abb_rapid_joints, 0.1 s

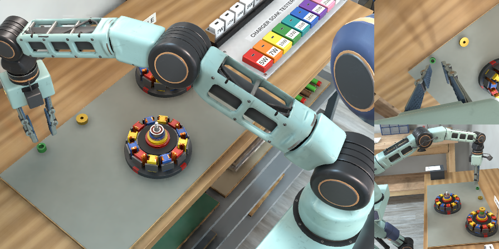R joints -13 60 12 46 -11 75 44, 669 210 90, -1 0 -100, -36 -93 0, 34. Torso joints 307. Base. Camera -117 623 1106, 41 -49 -77, -77 -64 0
MoveAbsJ [-13.3,60.3,12.2,45.9,-10.6,75.1,43.6], vmax, fine, tool0;
g_MoveTo 33.6;
Set_torso [306.9];
Set_base [0.0,0.0,0.0];

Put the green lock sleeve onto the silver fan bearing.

MoveAbsJ [-13.9,64.1,12.2,42.8,-11.1,73.6,41.6], vmax, fine, tool0;
